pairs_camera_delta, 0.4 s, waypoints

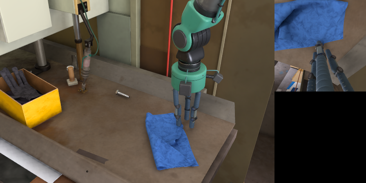R 159 95 935, 4 84 55, -69 -37 62, 33. Camera 610, 0 -84 -54

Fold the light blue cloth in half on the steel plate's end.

position x=+0 y=+10 z=+6 rotation rx=+0.1 ry=+0.0 rz=+0.0
